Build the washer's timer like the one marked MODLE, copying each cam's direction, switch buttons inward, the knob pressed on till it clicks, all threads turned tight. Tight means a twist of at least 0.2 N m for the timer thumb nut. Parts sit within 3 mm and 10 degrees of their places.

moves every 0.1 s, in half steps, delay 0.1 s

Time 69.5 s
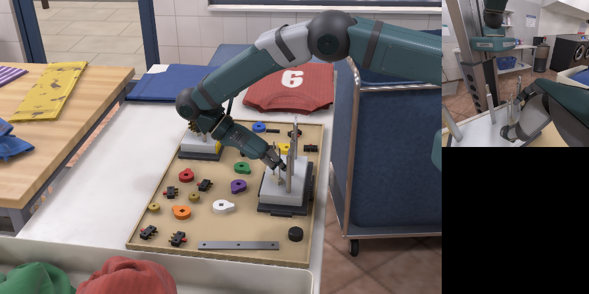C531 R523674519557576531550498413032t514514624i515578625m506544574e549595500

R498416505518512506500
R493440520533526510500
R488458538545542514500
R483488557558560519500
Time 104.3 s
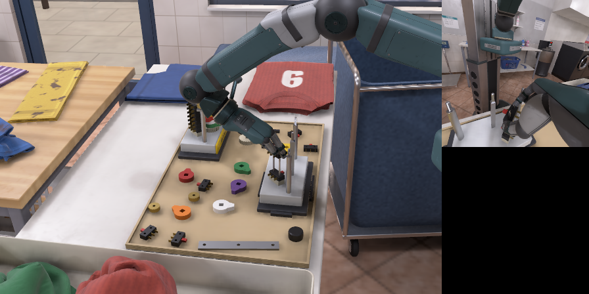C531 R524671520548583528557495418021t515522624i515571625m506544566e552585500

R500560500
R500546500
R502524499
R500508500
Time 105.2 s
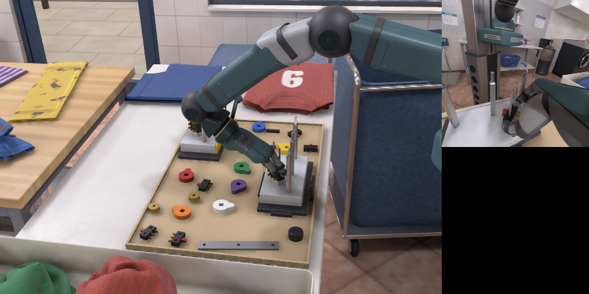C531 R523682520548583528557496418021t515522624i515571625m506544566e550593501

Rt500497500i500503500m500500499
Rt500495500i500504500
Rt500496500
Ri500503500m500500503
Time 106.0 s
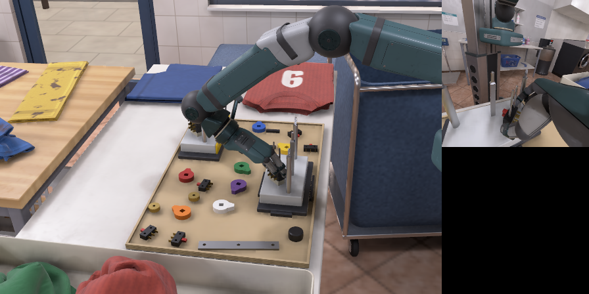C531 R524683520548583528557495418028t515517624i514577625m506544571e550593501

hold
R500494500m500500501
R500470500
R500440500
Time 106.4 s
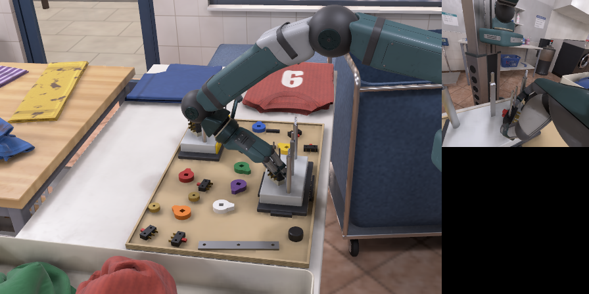C531 R524682520548583528557495418029t515516624i515578625m506544574e550593501

R501408502504504500500
R503394507513512501500
R509418531535536500500
R514456555555562501500
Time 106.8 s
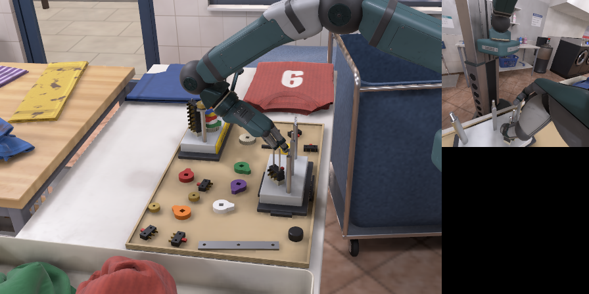C531 R524663521549582531551502414029t515516624i515578625m506544574e554581499

R517488565565578501500
R514504564565582501500
R512512560561586500500
R512514558558588499500
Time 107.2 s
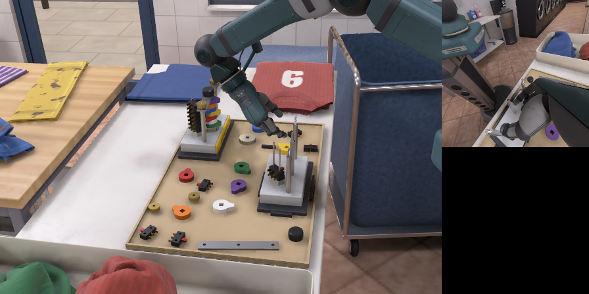C531 R528660534568566532500544410029t515516624i515578625m506544574e560575506

R513514555555590501500
R512514554551590502500
R512512554548592501500
R514512553545594503500
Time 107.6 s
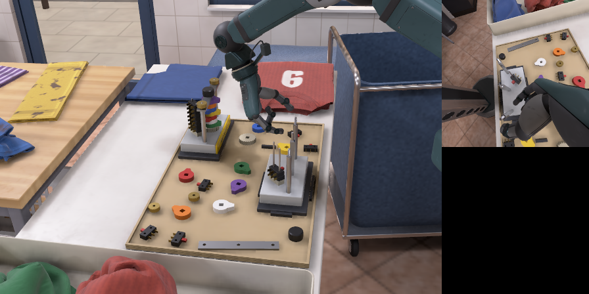C531 R531663545581558506452572450029t515516624i515578625m506544574e566573513

R516514554543596504500
R519514551539598505500
R518512549535598507500
R520512548532600508500
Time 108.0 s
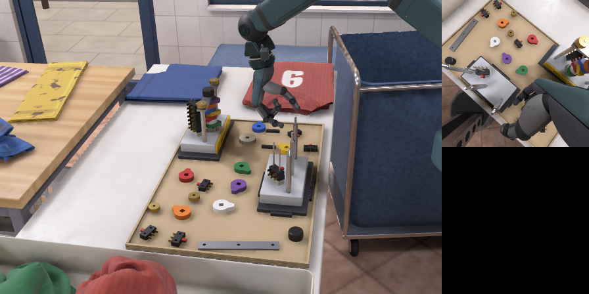C531 R534666555570563468437577514029t515516624i515578625m506544574e573568518

R522514547530600509500
R524516546527600512500
R525518544526600515500
R527518543523602518500
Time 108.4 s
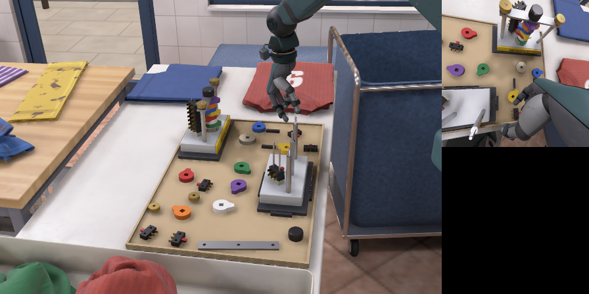C531 R538669564532577444464564568029t515516624i515578625m506544574e582561521

R529520542520602522500
R529524542517600525500
R528530540516600528500
R530536540513598531500
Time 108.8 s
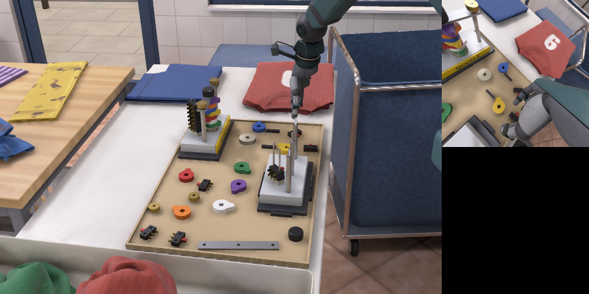C531 R541675573478585452513551585029t515516624i515578625m506544574e590556521

R531544541510596535500
R527550538509588535500
R521548530506570530500
R514542518503548523500
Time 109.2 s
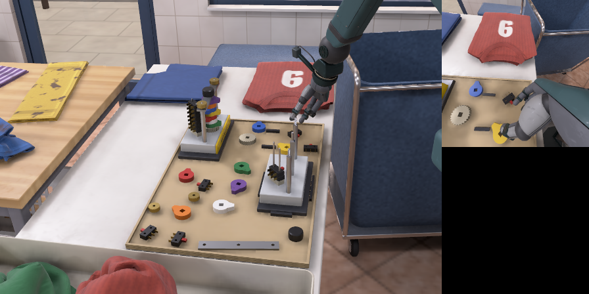C531 R545684582437576487552554566029t515516624i515578625m506544574e593556524

R508528509502528514500
R507514506
R503504503501504502500
hold
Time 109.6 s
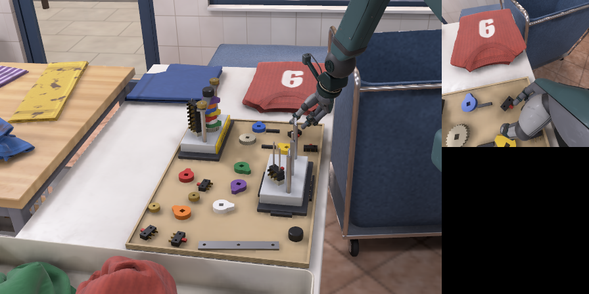C531 R546688584429571500558558557029t515516624i515578625m506544574e592560527

hold
hold
hold
R501518497
R502534495
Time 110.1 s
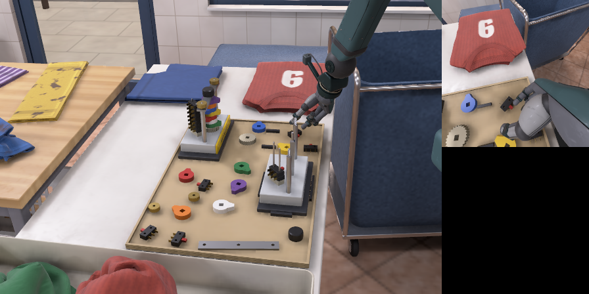C531 R546689584429570500558558557029t515516624i515578625m506544574e592560527

R500532496
R500518500
hold
R501502502
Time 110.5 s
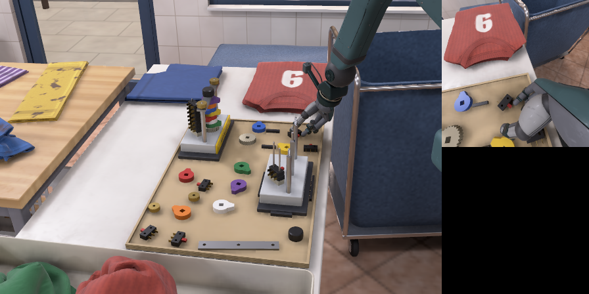C531 R546694584429570500558558557029t515516624i515578625m506544574e590564529

R494500511
R487500521
R485500526
R485500526
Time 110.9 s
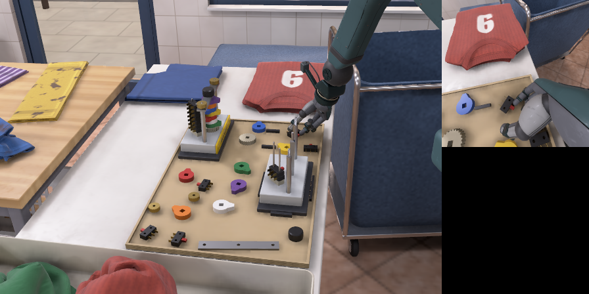C531 R545694587429571500558558557029t515516624i515578625m506544574e590565530

R485500526
R486500523
R491500515
R498496505
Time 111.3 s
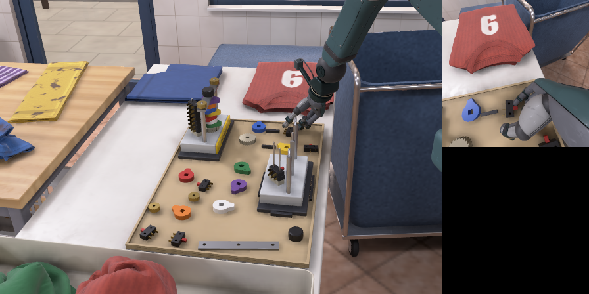C531 R542694592429571500558558557029t515516624i515577625m506544574e589568532

R504480498503498501500
R506466498506492500500
R505476502527468497500
R504494509551444492500
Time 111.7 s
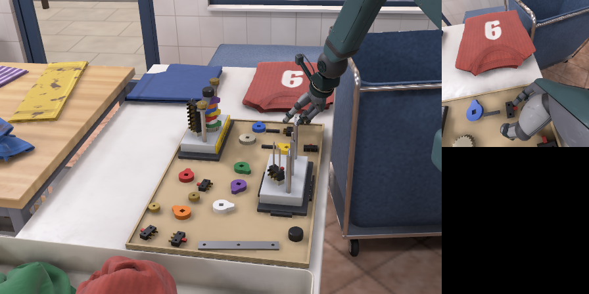C531 R542690592429571499555556562029t515516624i515577625m506544574e590565530

R503506512564434486500
R502504510566438481500
R502502506556452483500
R503502503539468485500
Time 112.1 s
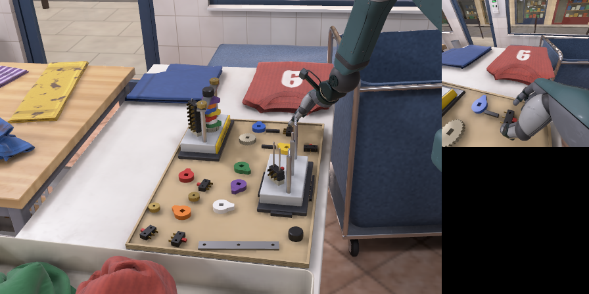C531 R543691594438578502523515596029t515516624i515578625m506544574e591567532

R501504502521484493500
R499502503510494498500
hold
hold
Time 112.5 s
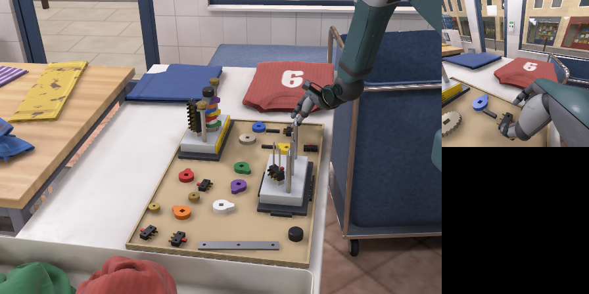C531 R544691595442581507513500599029t515516624i515578625m506544574e590569534

R500500500500500500500
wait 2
R495514498500498500500
R491530495
R492534497
R497530499
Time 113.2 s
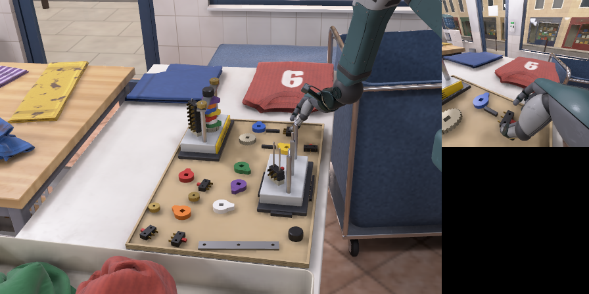C531 R543694594442581507512500599029t515516624i515578625m506544574e589572535

R500518500
hold
R500502500
hold
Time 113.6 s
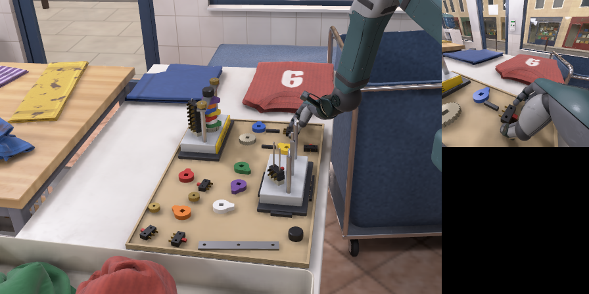C531 R542698594442581507512500599029t515516624i515578625m506544574e588575536

hold
hold
Rt500499501
hold
Rt499499501
hold
Rt499498500
R501504502
R499504503
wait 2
Rt500498500
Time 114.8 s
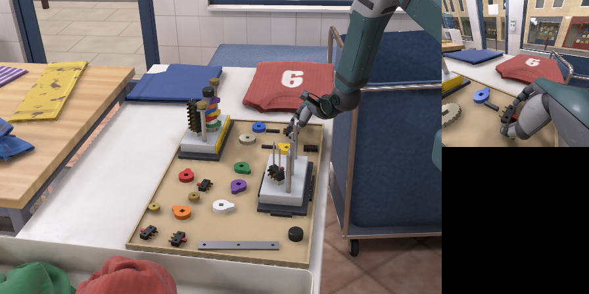C531 R542698594442581507512500599029t515516625i515578625m506544574e588575536

hold
Rt501504500i500495500
Rt500505500
hold
Rt500505500i500495500
R502504504t500505500
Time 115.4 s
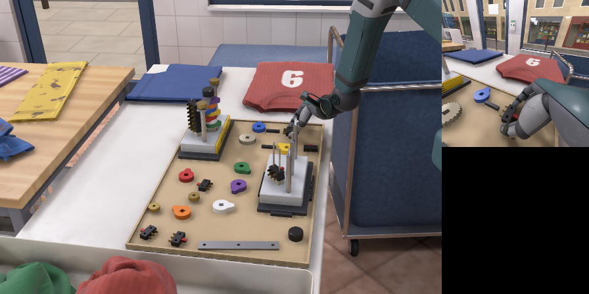C531 R542698594442581506512500599026t515517625i515573625m506544574e588575536

Rt500505500i500495500
Rt500506500i500495500
Rt500502500i499500500
Rt500506499i500497499m500500499
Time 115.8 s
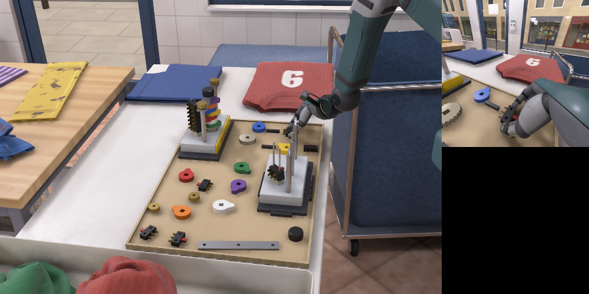C531 R542698594442581506512500599023t516518625i515569626m506544574e588575536

Rm500500497
Rt500507499i501496499
Rm500500497
R502502504501498497500m500500497
R498502505500486480500
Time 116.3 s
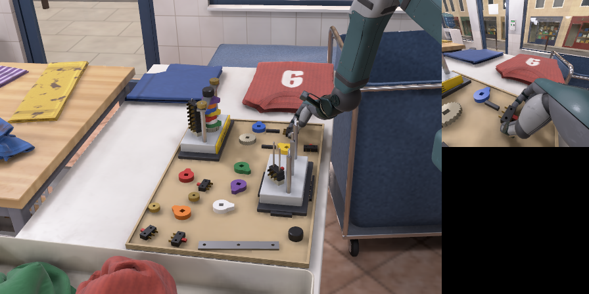C531 R542698594442581506512500599023t516518625i516568625m506544571e588575536

R496500506500472465500
R494500507501464461500
R495500504502466464500t497507499
R496500502501476478500
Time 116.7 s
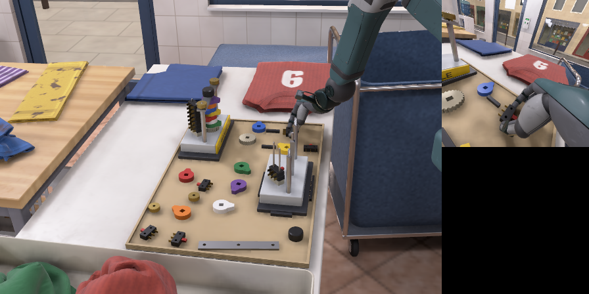C531 R542698594458591498495500600022t518519625i516568625m507544569e588573535

R498502501502488488500
hold
hold
Rt496505499i500495500
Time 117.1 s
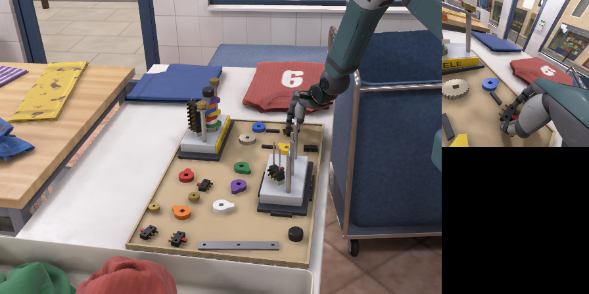C531 R542698595469595495484500599022t517520625i516569625m507544569e588572534

hold
hold
hold
hold
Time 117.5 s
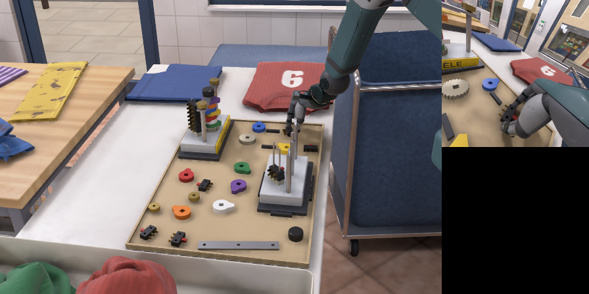C531 R542698595469595495484500599021t516520625i515569626m507544569e588572534

Rt499503500i500498500
Rt500501500i500501500
Rt500498500i500502500
Rt500495500i500504500
Rt499492500i500510500m500500501
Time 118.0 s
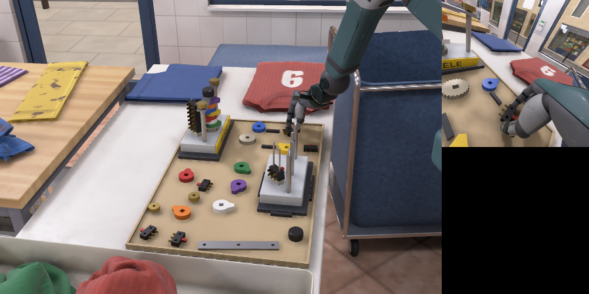C531 R542698595469595495484500599023t516519625i515570626m507544569e588572534

Rt499492500i500511500m500500503
Rt499492499i500510499m500500504
Rt498494499i499507499m500500504
hold
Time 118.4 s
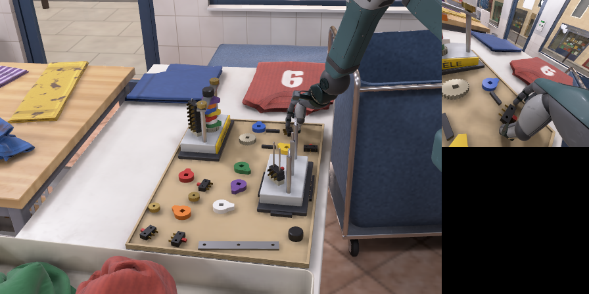C531 R542698595469595495484500599033t516514624i516580625m506544572e588572534

Rt499503500i500499500
R499502498500498500500t499507500i500495500m500500499
R495502498499498498500m500500497
R493502499
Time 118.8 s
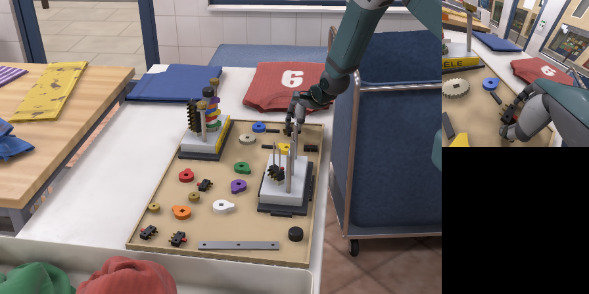C531 R542698594469595495483500599033t515514624i515579625m506544573e588572534

R496502502500498500500t500505500i500497500m500500497
Rm500500498
Rm500500498
hold
Rt500502500
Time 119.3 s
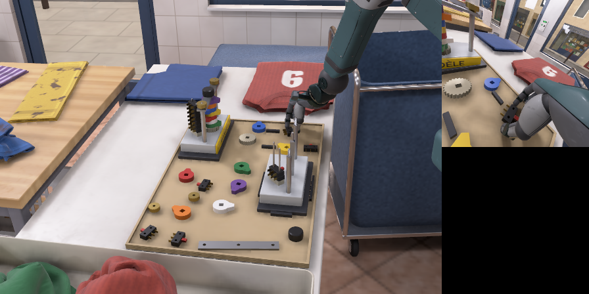C531 R541698594470595494482501598027t515517624i515576625m507544569e588572534

Rt500501500m500500501
hold
Rm500500502
Rt501506500i501497500
Rt501510499i501493499m500500499
Rt501512499i501491499m500500497
R499502503t501512498i501492499
R498492501m500500497
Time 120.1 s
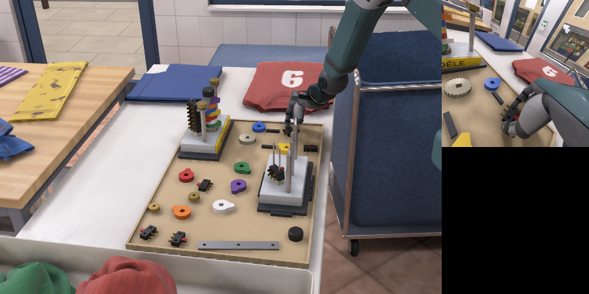C531 R541698594470595494482501598022t515521624i516571624m507544569e588572534

R499472498t500511498i500493499m500500497
R497446484501498502500t500506499i500495499m500500497
R493422464500494500500t500503500i500497500m500501498
R487410443500492500500m500501500
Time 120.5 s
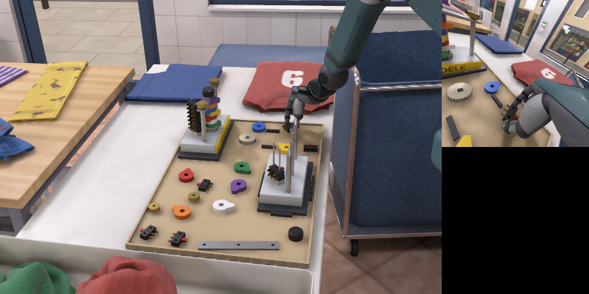C531 R540693593470595494482500598020t515523624i515572625m507544565e589567531

R481410425500488500500
R480414411500486500500t501505499i500495499
R477422404500484500500t501506499i500494499
R474428398500482500500t501507499i501493499m500500499
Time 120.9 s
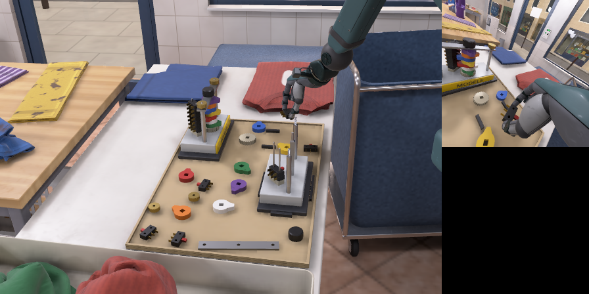C531 R537674579470595493474499597021t515522624i515572625m507545565e593552517

R472436392497480499500t501508499i501492499m500500498
R472442388497480499500t501509498i501491498
R471448384498478501500
R469456381500476500500t501511498i501489498
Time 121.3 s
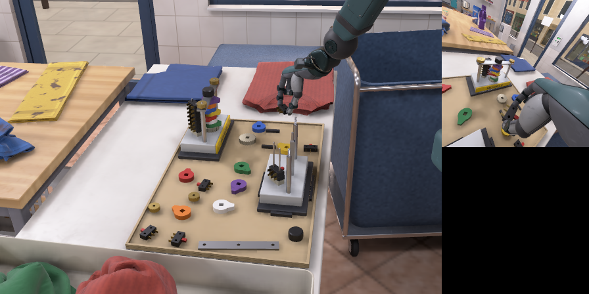C531 R533661557472595489462500592020t515523624i515572625m507545564e598540501

R467466377500474500500
R469484381497474499500
R471510386497474499500
R476528412498480501500
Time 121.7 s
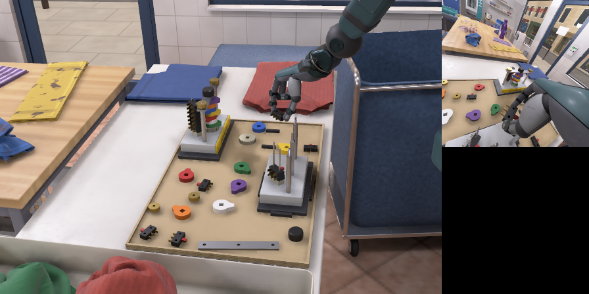C531 R528654533474595484446499584020t515523624i515571625m507545563e603535489

R484540446498488501500
R491534473t500509499i501491498
R495520489500498500500t500505499i501494499
R498508494500498500500t500504499i501495499m500500501
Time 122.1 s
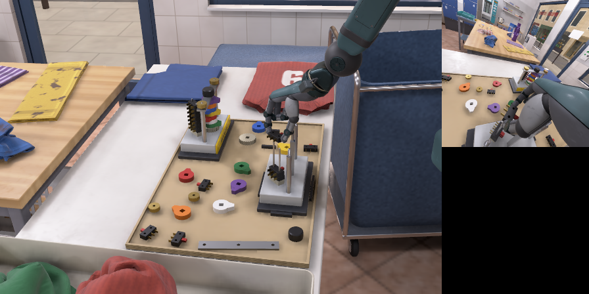C531 R525660521476595481438500578020t515523624i515571625m507545563e598536488

Rm500500502
Rm500500503
Ri500496499
hold
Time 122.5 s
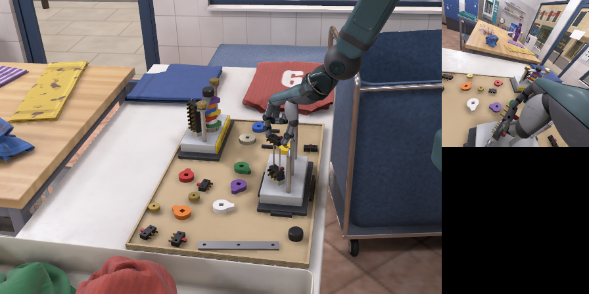C531 R524661521476595481437500578021t515522624i516571625m507545565e597537488

hold
R502504499499502503500
R504512500497504503500
R503522501499504503500
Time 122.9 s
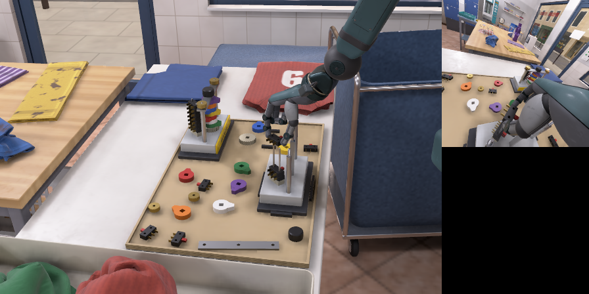C531 R524661521475595481438500578021t515522624i515572625m507545566e597537488

R500528500
R500532500
R500534500
R500542500
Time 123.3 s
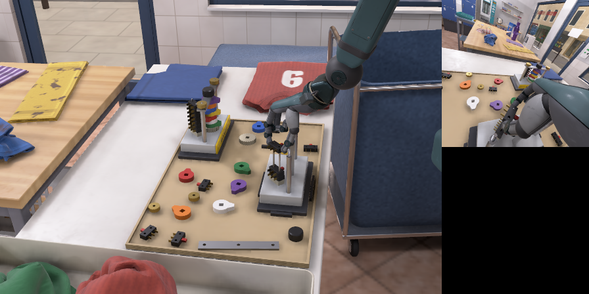C531 R525667520474595480439500579021t515522624i515571625m507545566e593539491

R500550500
R500550500
R500540500
R500522500
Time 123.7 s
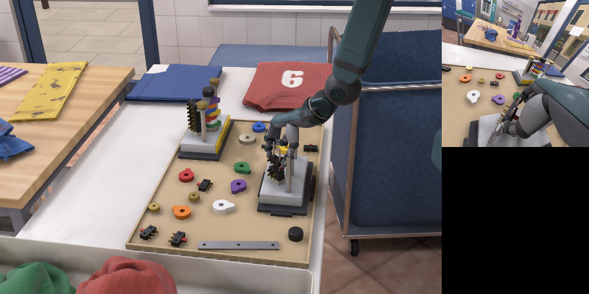C531 R525676521474595480439500579021t515522624i515571625m507545566e584545496

hold
hold
hold
Rt500503500i500498500
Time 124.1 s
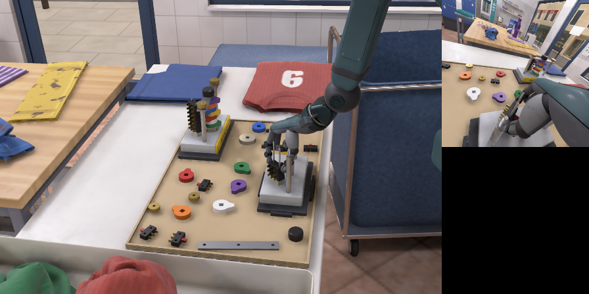C531 R525679521474595481439500579021t515522624i515571625m507545566e582547497

Rt499500500i500500501
Rt500498500i500502500
Rt500496500i500504500
Rt500496500
Ri500503500m500500501
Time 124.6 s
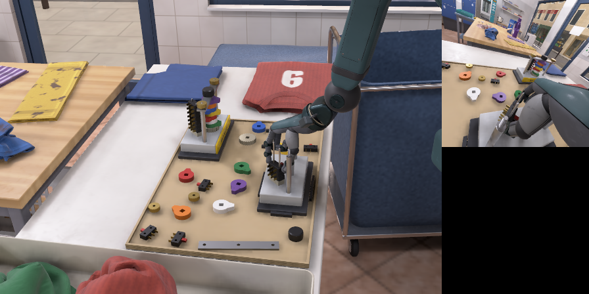C531 R525679521474595481439499579025t514519624i515574625m507545566e582547497

Rt501498500i500502500m500499504
Ri500502500m500499505
Rt501499500m500500505
Rt500499500m500500504
Rm500500503
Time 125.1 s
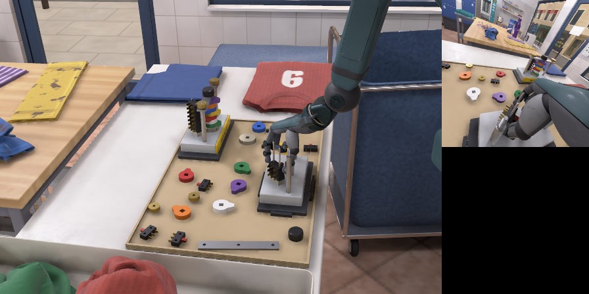C531 R525679521474595481439500579029t515517624i515577625m507544571e582547497

hold
R500486500
R500460500
R502438499
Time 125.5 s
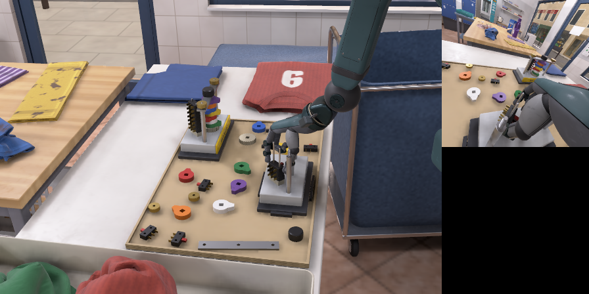C531 R525678521474595480439500579029t515516624i515577625m507544574e583546497

R502428499
R482444493496500500500
R448476479491498499500
R414506467485500500500
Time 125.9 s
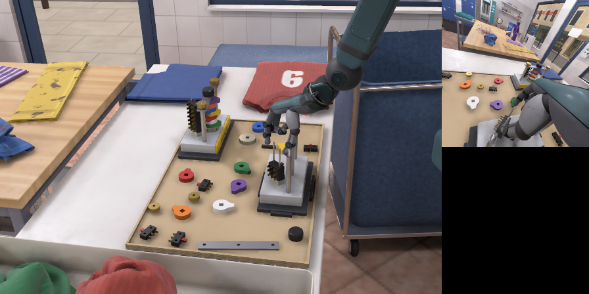C531 R524665520474594480439500579029t515516624i515577625m507544574e593539490

R393528456478504499500
R384538451472510496500
R382542448470516495500
R382542448470520495500
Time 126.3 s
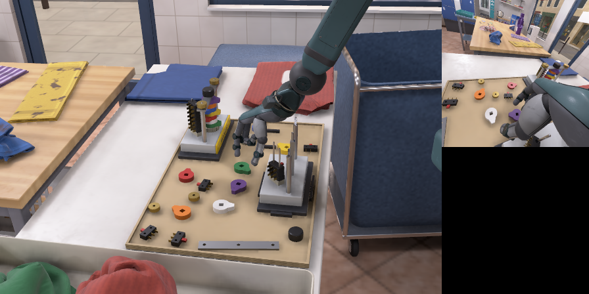C531 R503669512475591467442513580029t515516624i515577625m507544574e581545490

R382544448472524495500
R383544450471526493500
R383544450473526492500
R385544449477524492500
